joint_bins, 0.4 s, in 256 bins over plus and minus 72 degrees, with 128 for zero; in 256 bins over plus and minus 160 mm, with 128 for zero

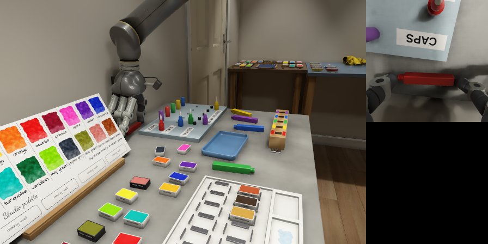R joints 46 80 35 54 -59 61 -104, 691 -364 25, 7 -1 -100, 25 97 1, 97, tips 0 -61 176, 30 121 160, 0 59 178, -30 121 160. Torso joints 879. Base. Camera 465 394 302, 7 -94 -34, -100 -6 -4

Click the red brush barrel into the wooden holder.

128 128 128 128 128 128 128 165 128 128 128 128 129 128 128 129 128 128 129 128 128 128 128 128
